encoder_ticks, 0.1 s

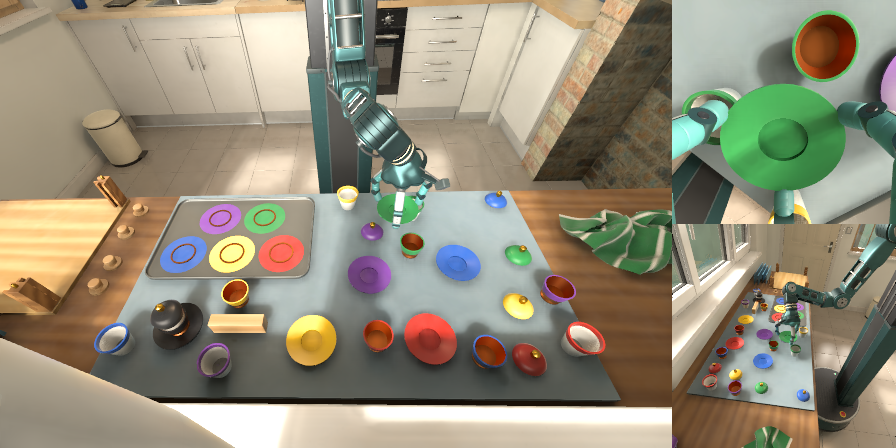R joints -9 14 90 42 -107 91, 434 126 103, 0 1 -100, 33 -94 -1, 94, tips 0 -57 153, 47 27 153, -47 27 153. Torso joints 811. Base. Camera 947 -1 628, -66 -3 -75, -1 100 -4
1949,2213,3067,2525,827,3087,94,0,-57,153,47,27,153,-47,27,153,811,0,0,2048

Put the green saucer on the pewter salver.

2011,2185,3103,2519,849,3127,80,0,-50,153,39,21,152,-39,22,152,811,0,0,2048
